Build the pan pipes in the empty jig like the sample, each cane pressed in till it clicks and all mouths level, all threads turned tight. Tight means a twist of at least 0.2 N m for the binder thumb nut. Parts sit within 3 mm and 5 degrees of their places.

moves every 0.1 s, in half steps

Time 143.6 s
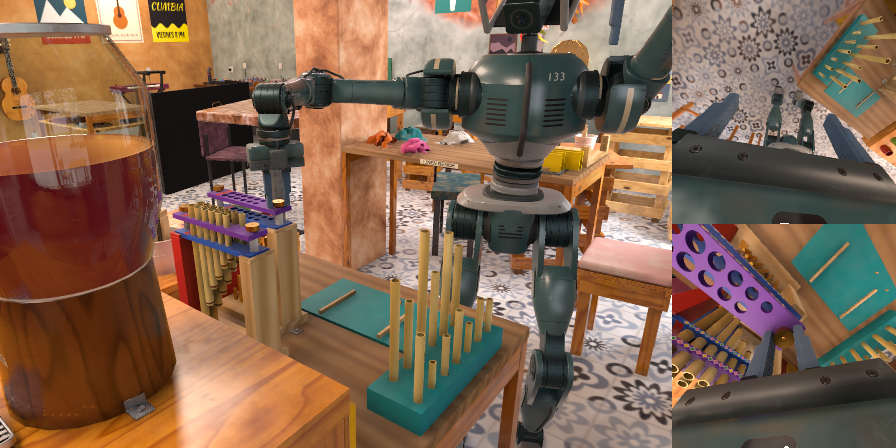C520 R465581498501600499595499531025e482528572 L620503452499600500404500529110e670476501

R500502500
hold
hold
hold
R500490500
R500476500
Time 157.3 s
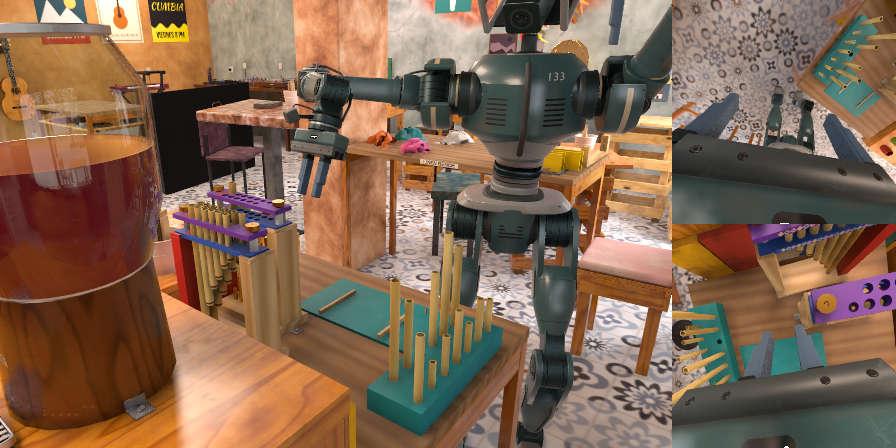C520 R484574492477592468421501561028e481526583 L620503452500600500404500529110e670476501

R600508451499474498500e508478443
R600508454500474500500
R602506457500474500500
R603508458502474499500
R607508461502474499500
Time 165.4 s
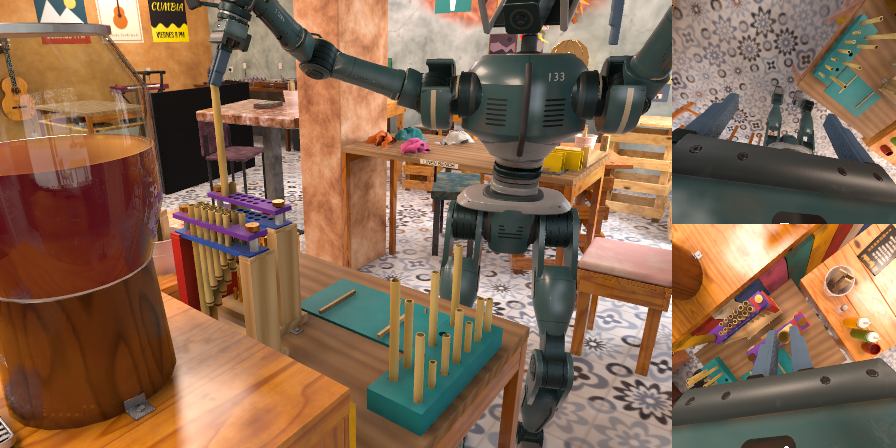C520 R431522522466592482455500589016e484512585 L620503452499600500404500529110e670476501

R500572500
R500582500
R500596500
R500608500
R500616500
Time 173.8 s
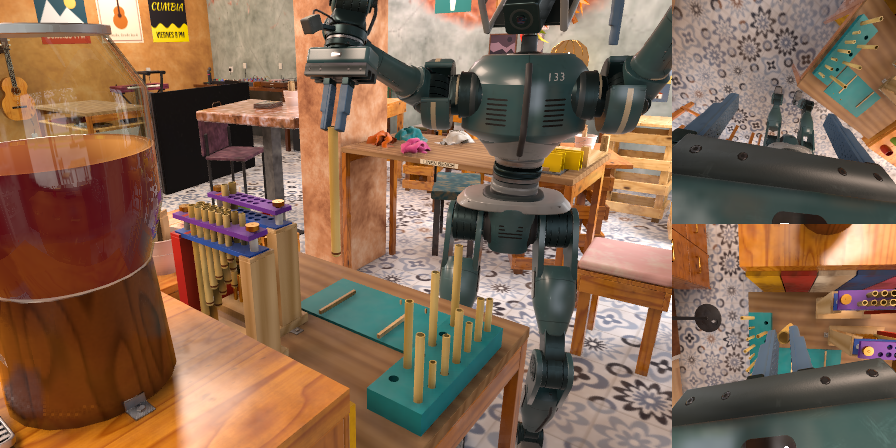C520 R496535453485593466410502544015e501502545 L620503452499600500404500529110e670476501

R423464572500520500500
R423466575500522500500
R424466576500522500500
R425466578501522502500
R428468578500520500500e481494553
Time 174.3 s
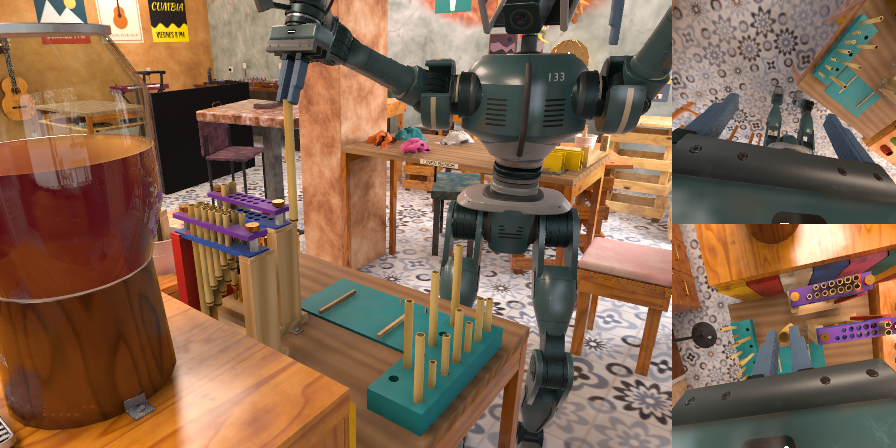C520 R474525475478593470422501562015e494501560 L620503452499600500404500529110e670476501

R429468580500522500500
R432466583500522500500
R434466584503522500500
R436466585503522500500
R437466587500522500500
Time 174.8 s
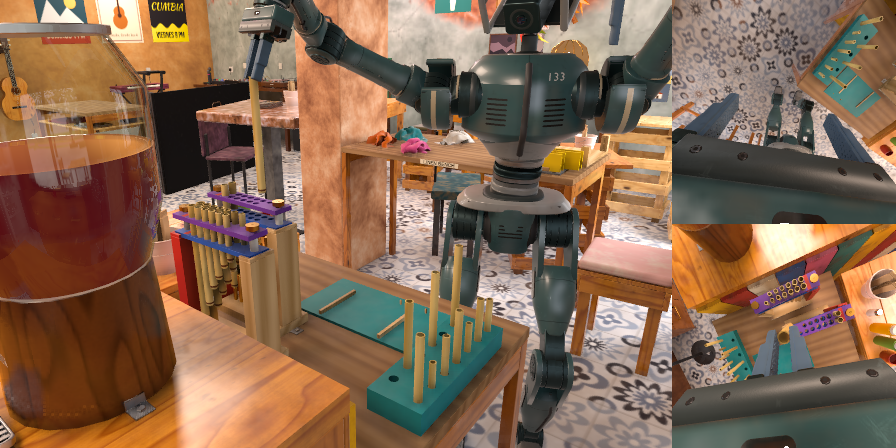C520 R456516497472593475435501576015e490501572 L620503452499600500404500529110e670476501

R439468587500522500500
R439472590500522500500
R442486588501522502500
R447506584501520502500
R460522565501516502500
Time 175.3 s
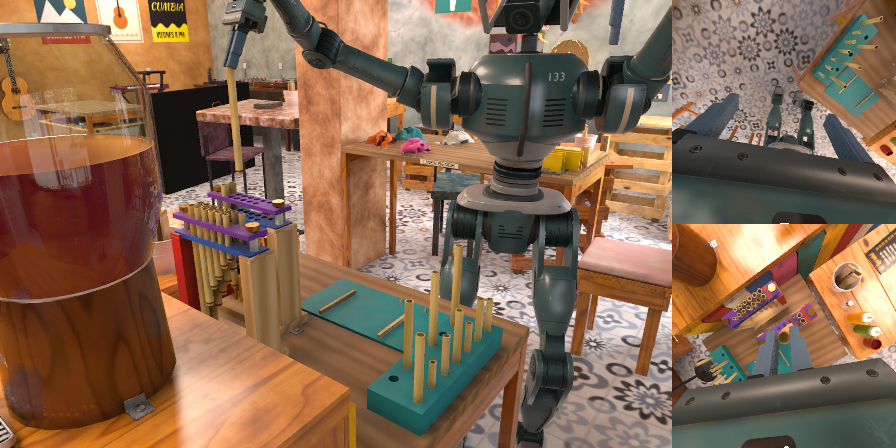C520 R440512520468593481451501587015e487504583 L620503452499600500404500529110e670476501

R478532538
R492526513500504500500
R500512500
R502502499
hold
hold
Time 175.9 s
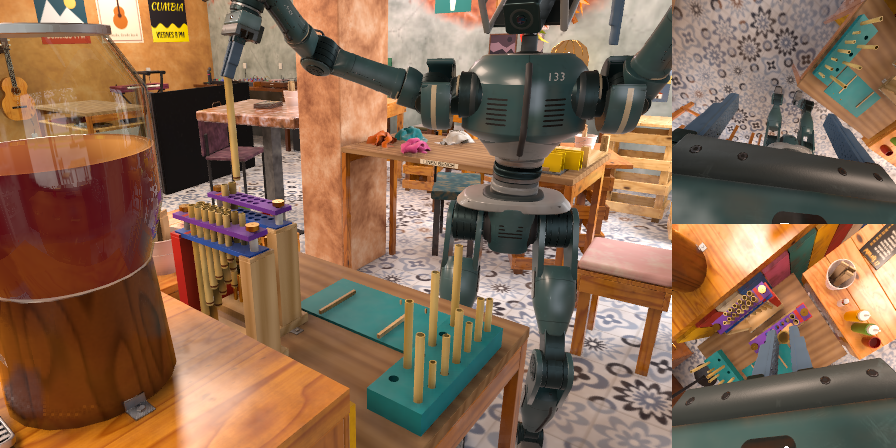C520 R439517523467593482454501589015e485509588 L620503452499600500404500529110e670476501

R500514500
R500530500
R500544500e494520519
R500550500
R500554500
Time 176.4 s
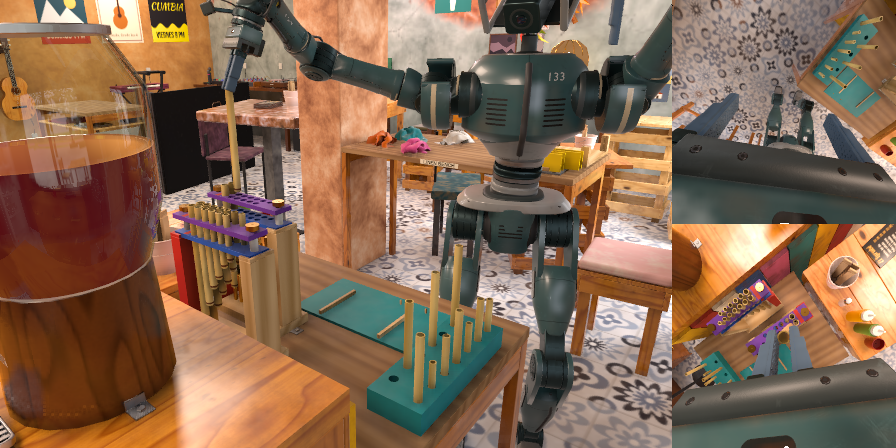C520 R439525523467593482454501589015e484513591 L620503452500600500404500529110e670476501

R500558500
R500560500
R500564500
R500578500
R500594500
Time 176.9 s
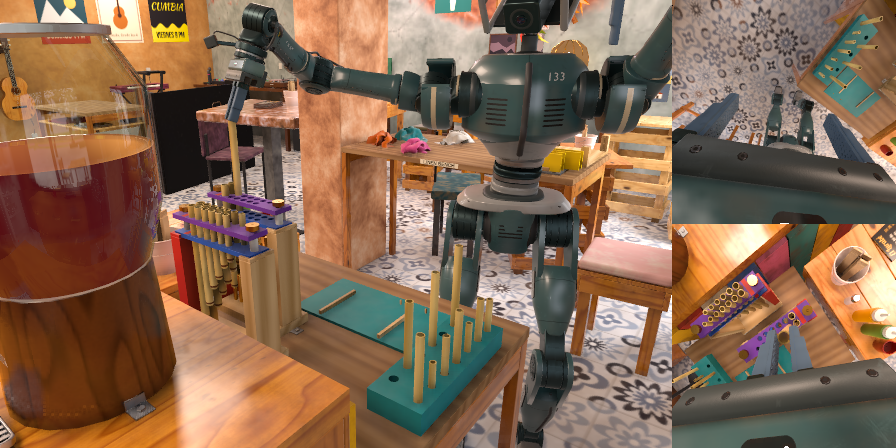C520 R439542523467593482454501589015e483523596 L620503452499600500404500529110e670476501

R500602500
R500606500
R500602500
R501594502
R501572502
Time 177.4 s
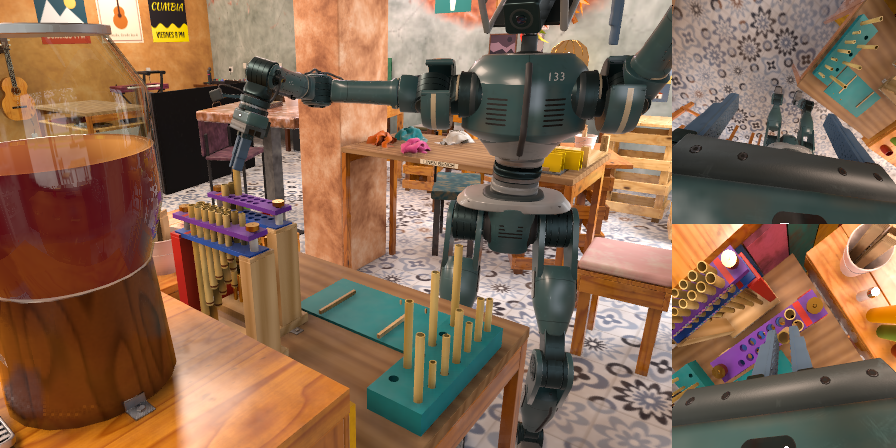C520 R439569523467593482454501589015e483532602 L620503452499600500404500529110e670476501

R500544500
R500520500
hold
R500500500
hold
R500500500500500500513
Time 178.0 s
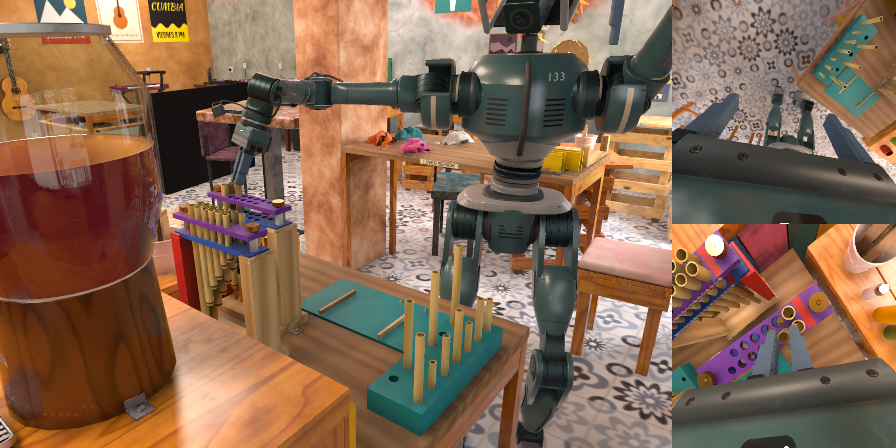C520 R439575523467593482454501589015e483533603 L620503452499600500404500529110e670476501

hold
hold
hold
R500498500
R502486499
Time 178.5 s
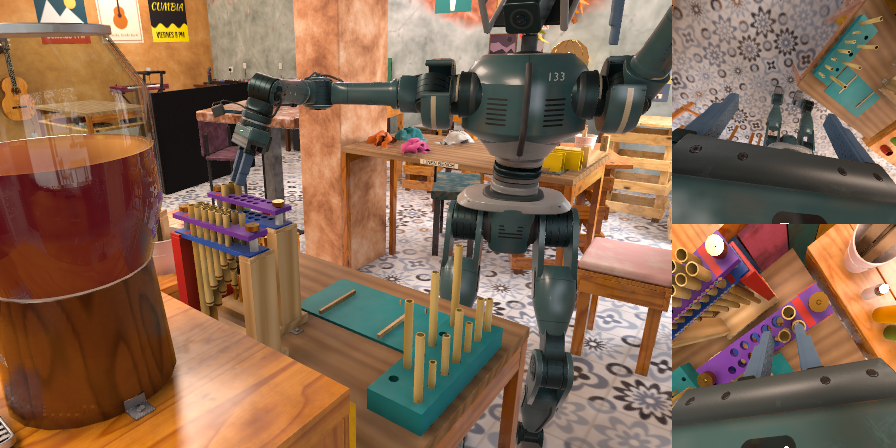C520 R439574523467593482454501589028e483533603 L620503452499600500404500529110e670476501

R505474494500498500500
R527474479500492500500
R549484462500486500500
R572500449500480500500
R586512441502476499500
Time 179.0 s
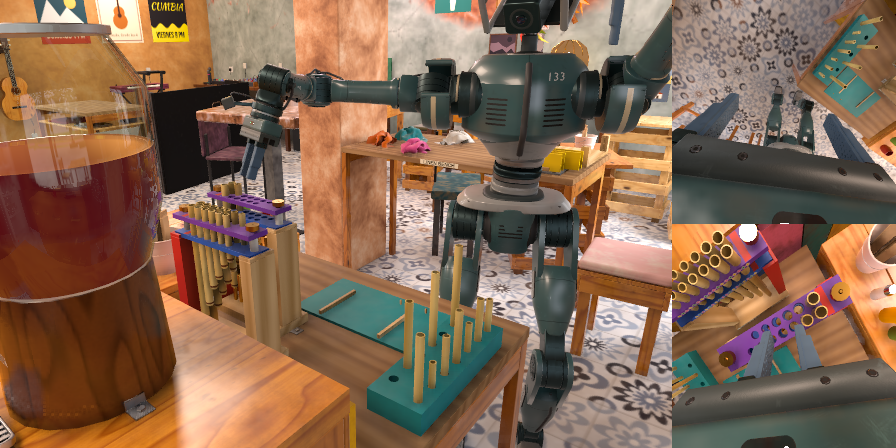C520 R448570516469593479446501584028e482531600 L620503452500600500404500529110e670476501

R595518440502474499500
R596518441499474498500
R595518444499474498500
R598518448500474500500e499474461
R602520450500472500500e500474456
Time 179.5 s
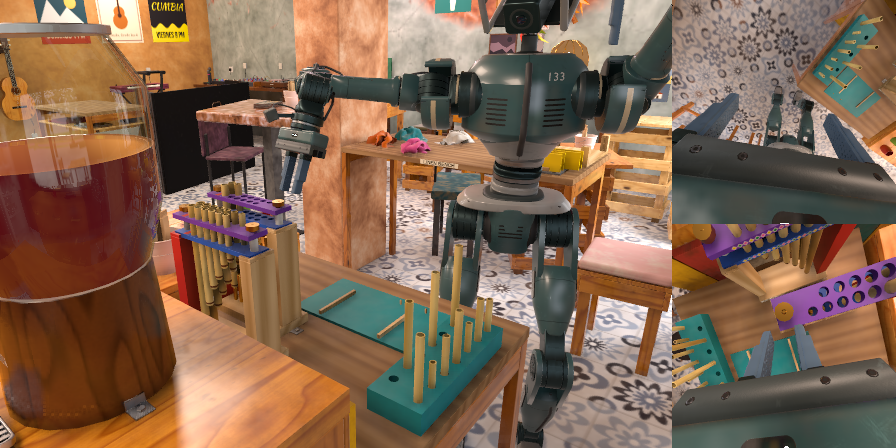C520 R474575501475593473428501569028e482526591 L620503452500600500404500529110e670476501

R601518452499472498500e502476454
R603518456500474497500e504474448
R603518458500474500500e507476444
R603518461500474500500e508478443
R605518464499472498500e514480436
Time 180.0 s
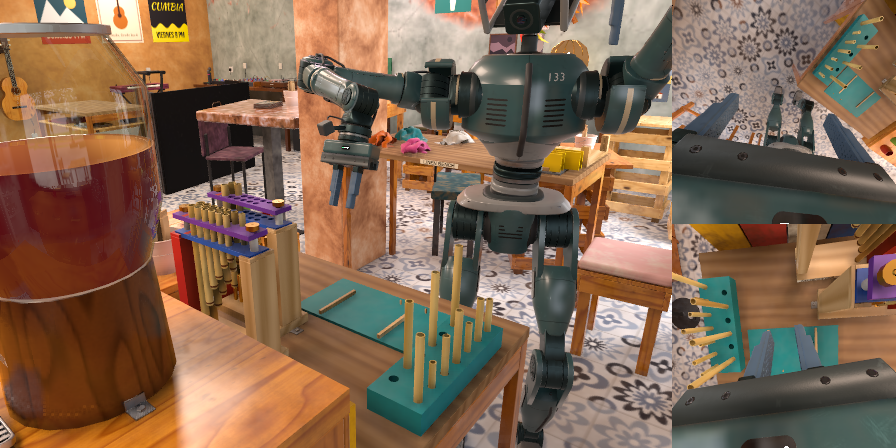C520 R498580491481593468414500552028e483519577 L620503452500600500404500529110e670476501

R606518466499472498500e517480434
R606518469500472500500
R610518471500472500500
R609520474502472499500
R610520478500472497500e534488427
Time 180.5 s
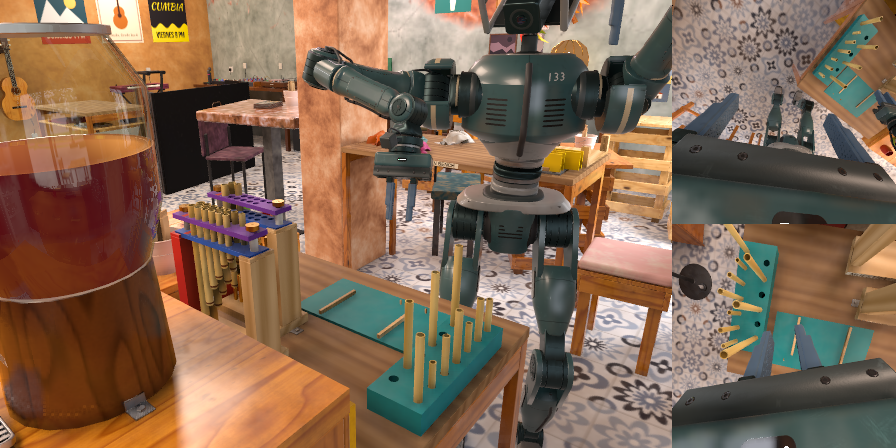C520 R527585483490593465404501528028e489515558 L620503452500600500404500529110e670476501

R608520482499472498500e539490428
R607522485500472500500e541494429
R598524486500474500500e541502434
R567528491500482500500
R537528496499490498500
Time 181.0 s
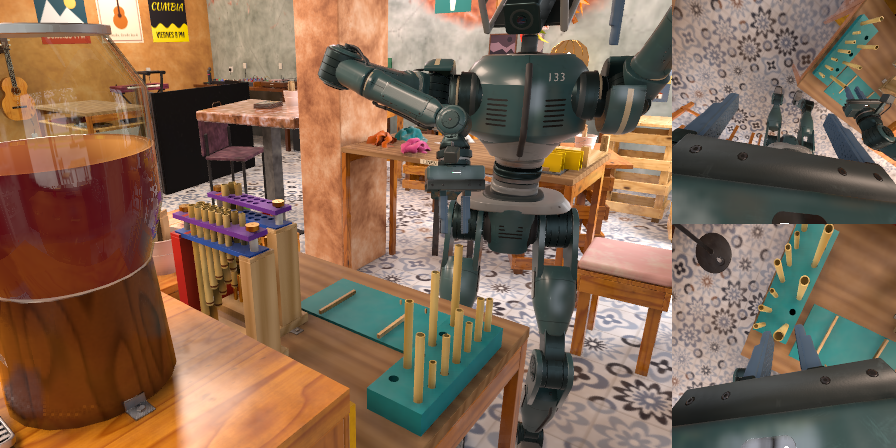C520 R555592478499593464400501504028e499514540 L620503452499600500404500529110e670476501

R514518500
hold
hold
hold
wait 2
R497500500
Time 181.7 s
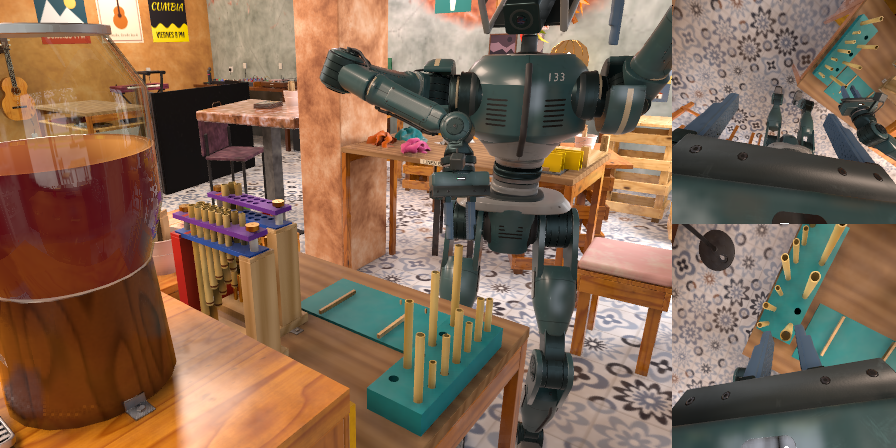C520 R557594478501593464400502502028e499516539 L620503452499600500404500529110e670476501

hold
hold
hold
R500508500
R500518500
R500526500
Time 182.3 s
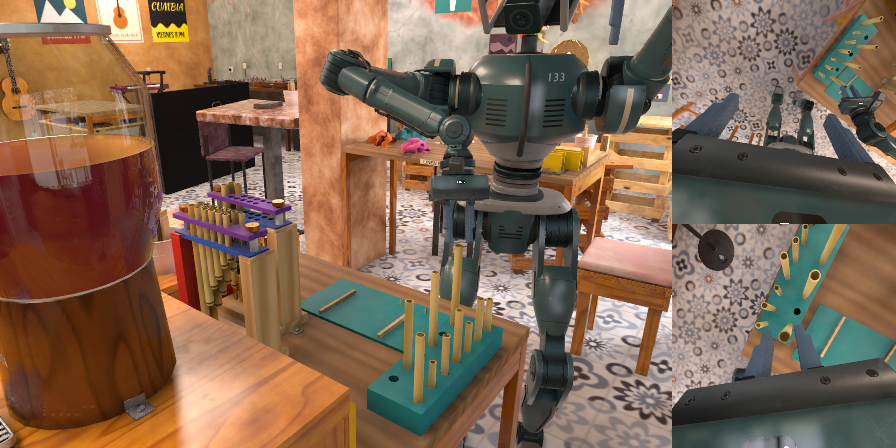C520 R557596478501593463400501502028e499517539 L620503452499600500404500529110e670476501

R501524502
R501514502
R500504500
hold
hold
R500500500501500502496
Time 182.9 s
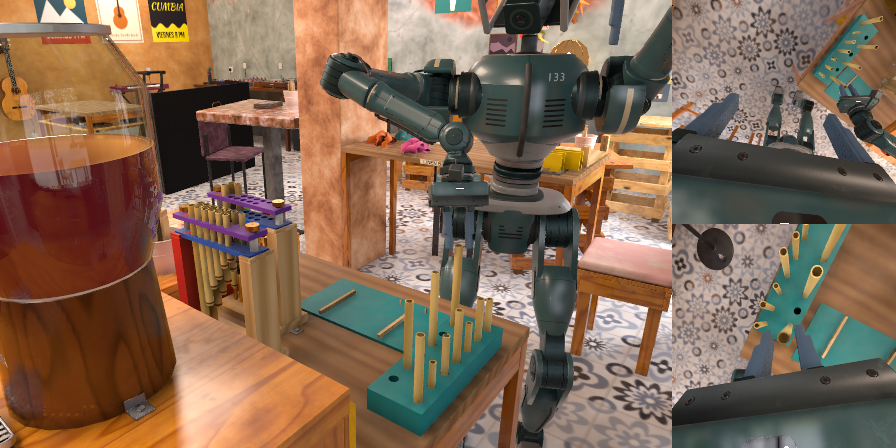C520 R557599478501593464400501502028e499519538 L620503452499600500404500529110e670476501

hold
R500500500500500500500
R500500500499500498496
hold
R500500500500500500496
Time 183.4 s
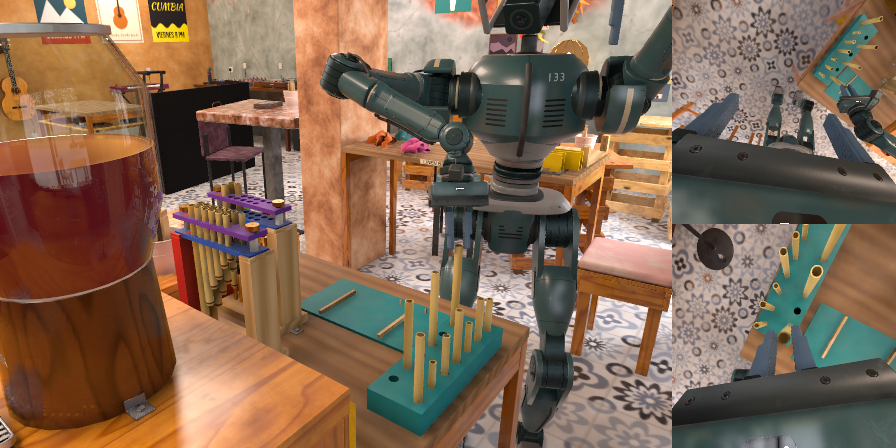C520 R557599478501593464400502502016e499519538 L620503452499600500404500529110e670476501

hold
R500500500500500500496
hold
R500500500500500500496
R500490500
R500474500
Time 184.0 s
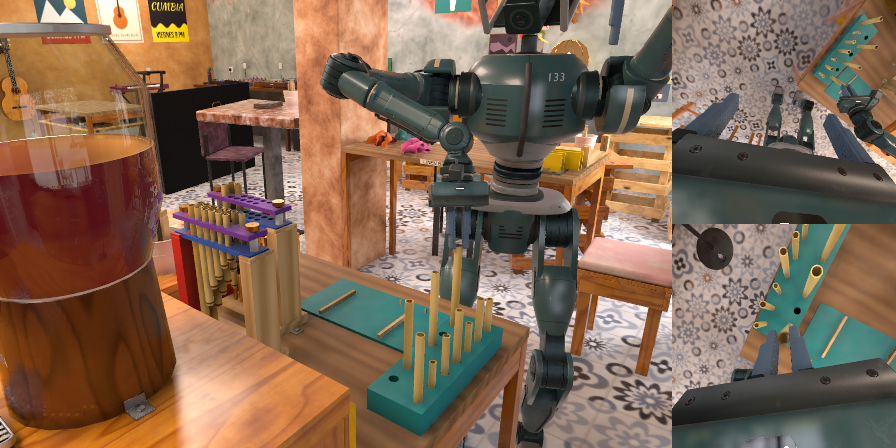C520 R557598478501593464400501502015e499518538 L620503452499600500404500529110e670476501

R500448500e499468513
R499418498e500454520
R494396499500502500500e498450528
R488388501502504499500
R478390501502506499500
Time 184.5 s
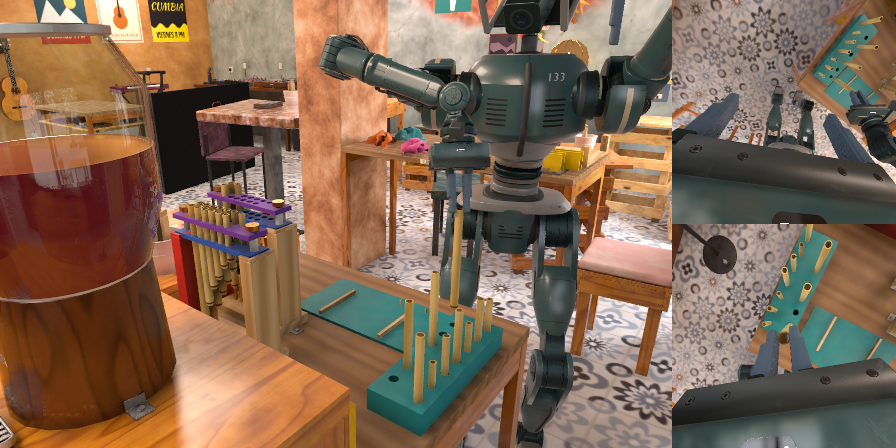C520 R556577479500593464400501503015e499508544 L620503452499600500404500529110e670476501

R467392502500508500500
R453398504501512502500
R440406506501516502500e488472545
R426416506500518500500e486480549
R414424507500520500500
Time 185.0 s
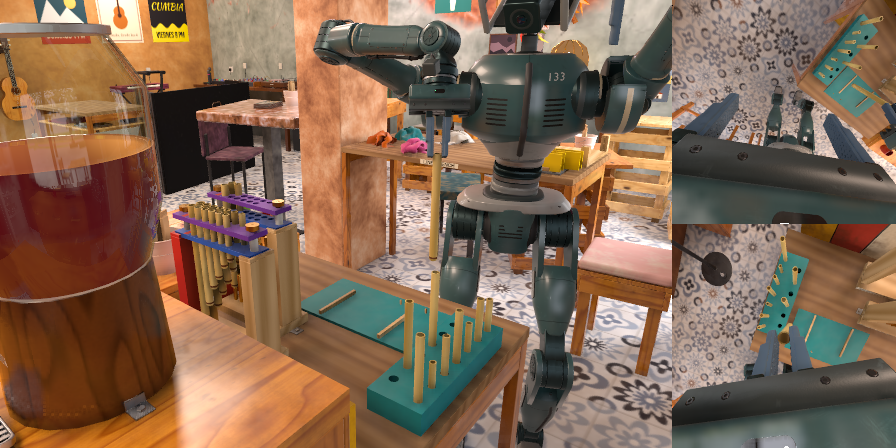C520 R542550480496593464401501515015e495501556 L620503452499600500404500529110e670476501

R406438513500524500500
R400448515500526500500
R394456519500526503500
R393462522500526503500
R393464525500526500500e486506542
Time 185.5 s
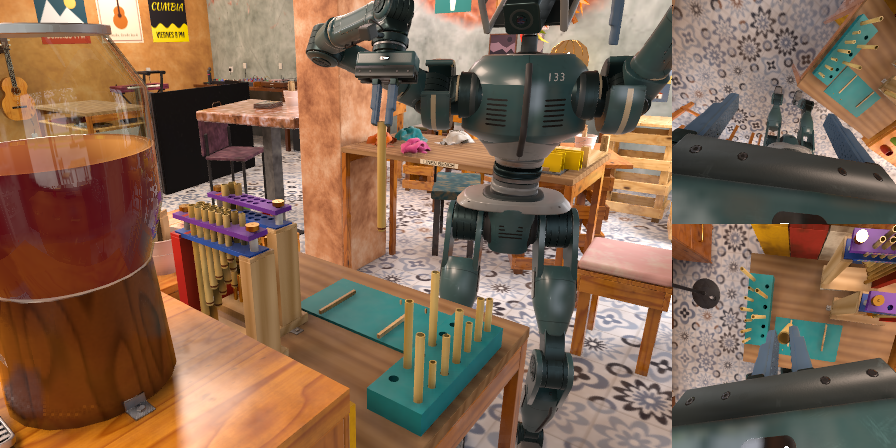C520 R515537484488593466407501536015e490503568 L620503452499600500404500529110e670476501

R394464527500526500500
R396464530501526502500
R396466533501526502500
R397466534500526500500
R396464540500526500500
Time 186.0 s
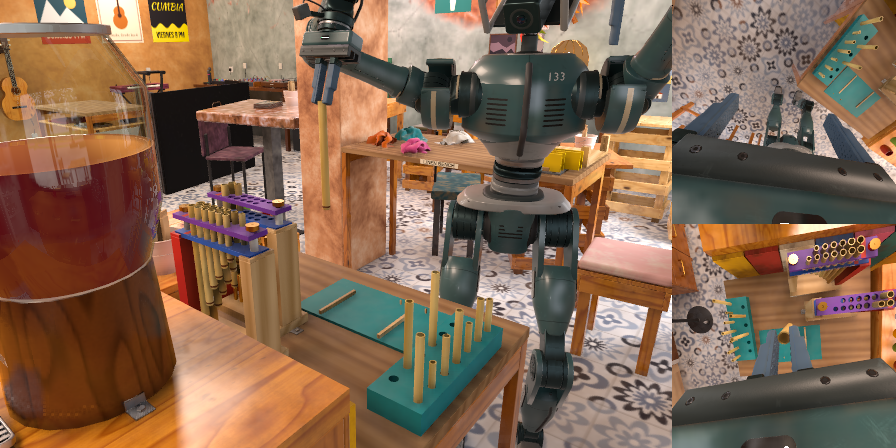C520 R487527492481593470418501557015e487505577 L620503452499600500404500529110e670476501

R397464542500524503500e499498523
R400464542500524503500
R402466545501526502500
R401466551500526500500
R402468552500526500500
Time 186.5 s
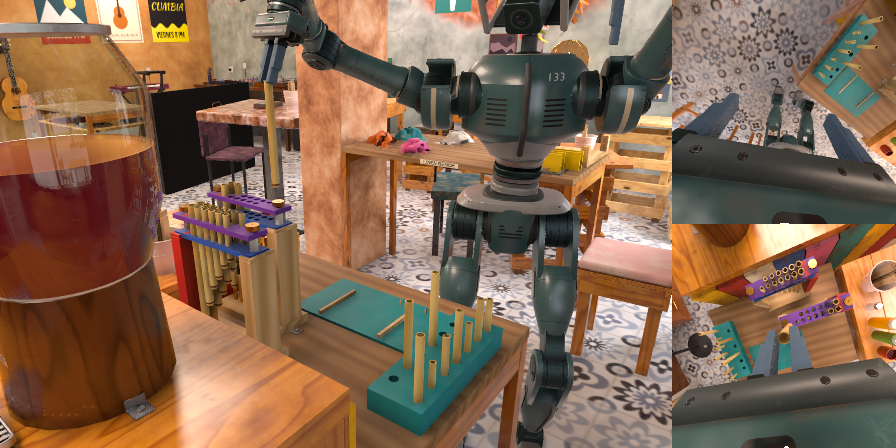C520 R460518504474593475433501574015e487505581 L620503452499600500404500529110e670476501

R402472555501526502500
R407484556501524502500
R415504556500522503500
R432520546500518503500
R461532525501512502500
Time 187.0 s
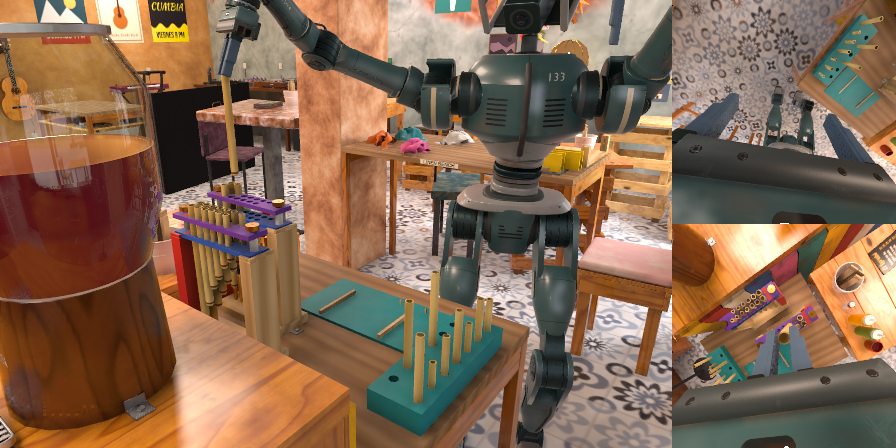C520 R437516518469593481450501587015e487506582 L620503452499600500404500529110e670476501

R484528509e497510512
R497514500
R500502500
hold
hold
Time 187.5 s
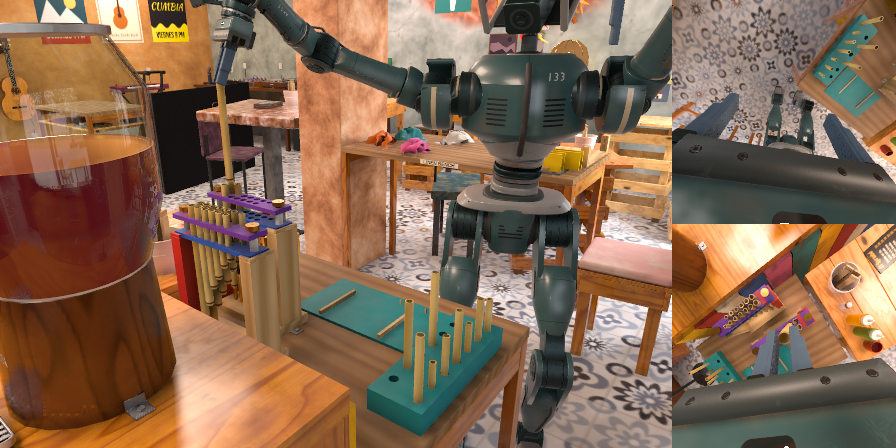C520 R435520519469593482452501588015e486507584 L620503452499600500404500529110e670476501

R500516500
R500534500
R500550500
R500556500
R502560499
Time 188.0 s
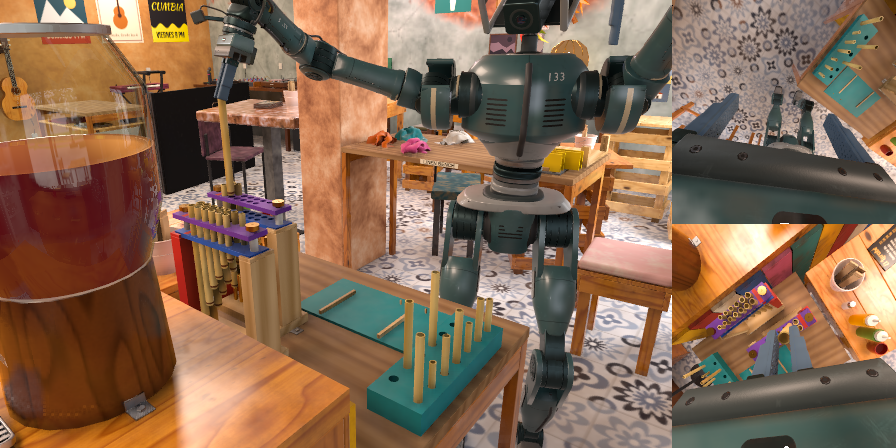C520 R435527519468593482452500588015e484512587 L620503452499600500404500529110e670476501

R500562500
R500570500
R500580500
R500596500
R500608500
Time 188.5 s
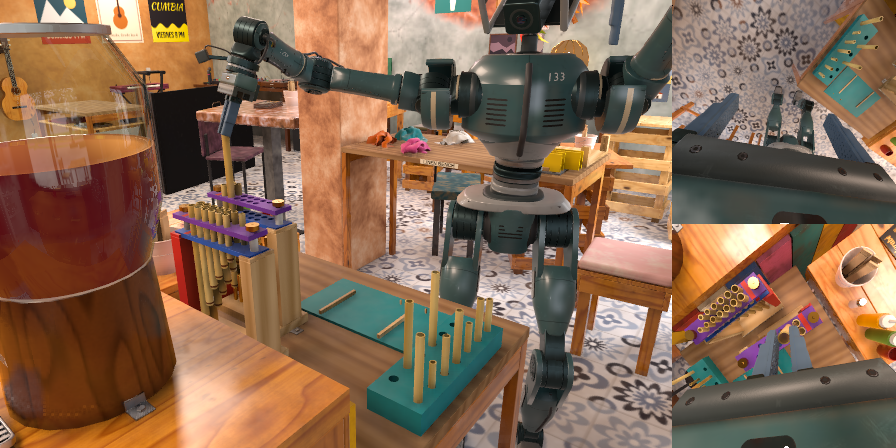C520 R435549519468593482452500588015e482522593 L620503452499600500404500529110e670476501

R500614500
R500604500
R501580502
R501552502
R500524500
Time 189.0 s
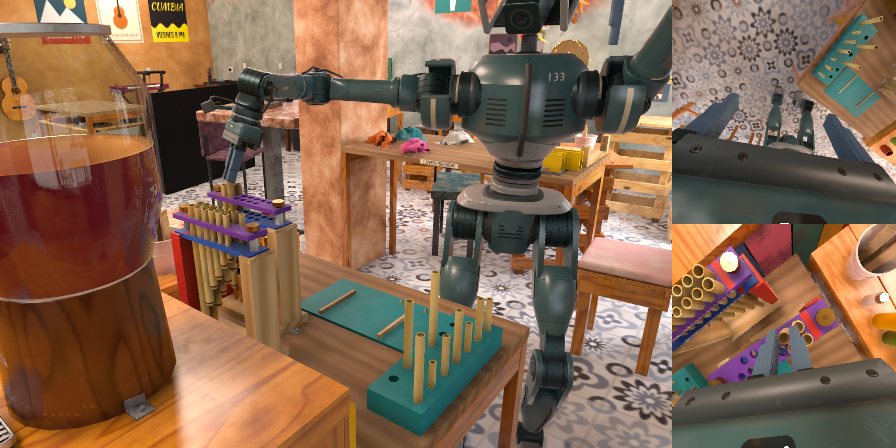C520 R435573519468593482453501588015e482530597 L620503452499600500404500529110e670476501

R500508500
hold
hold
R500498500500500500513
hold
hold
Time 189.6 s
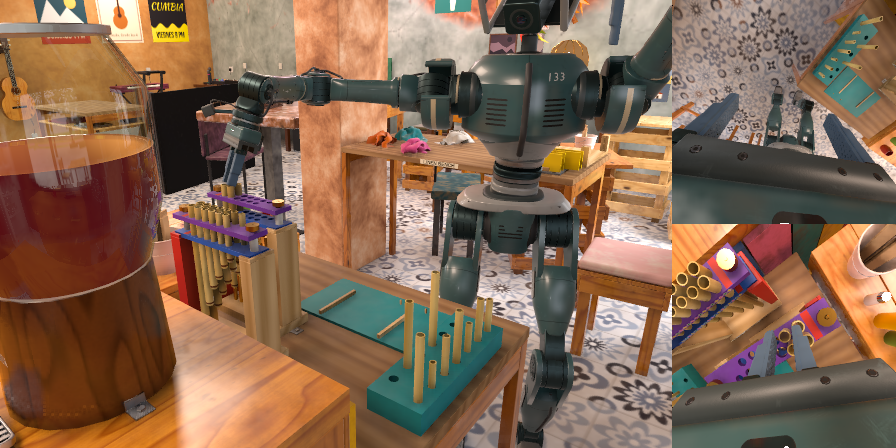C520 R435574519469593482453501588026e482530597 L620503452499600500404500529110e670476501

hold
R500492500
R502478499
R513466488500496500500
R534466468500490500500
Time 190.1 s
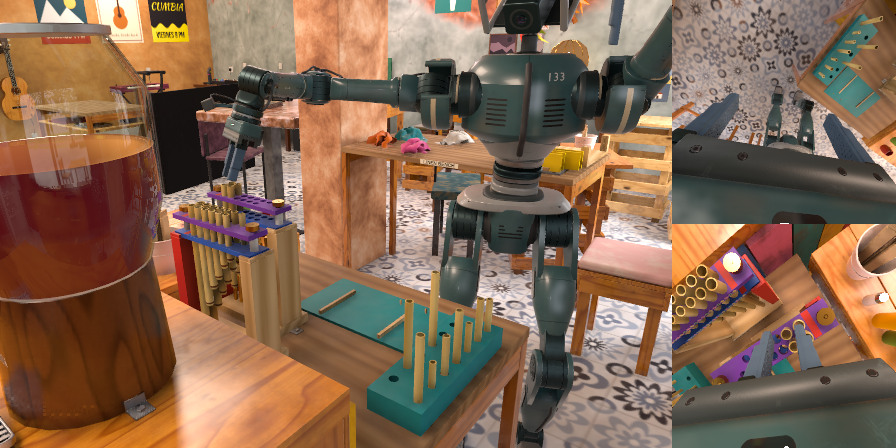C520 R436570518469593482452501588028e482529597 L620503452500600500404500529110e670476501

R556480451500484500500
R572500436500478500500
R582514432500476500500e500480468
R588522430500476500500e500480466
R588524435499476498500e501480460
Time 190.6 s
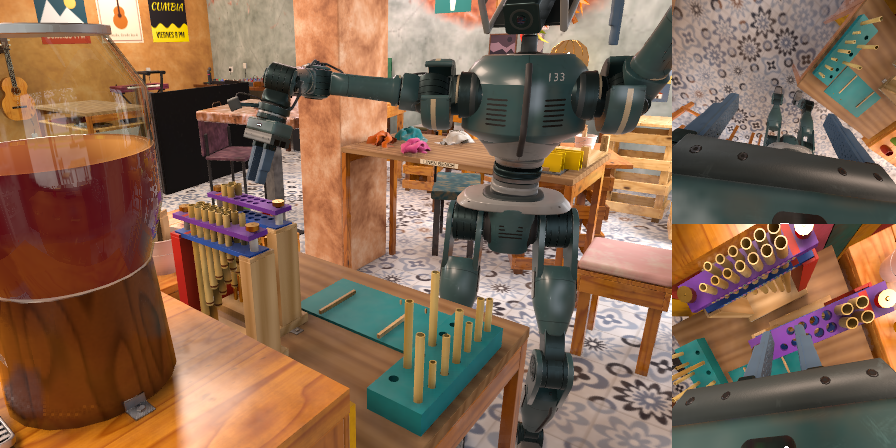C520 R455569502472593476436500577028e482524589 L620503452500600500404500529110e670476501

R590526436499476498500
R589524439500476500500
R590526441500476500500
R591524442499476498500
R595524444499476498500e511482443
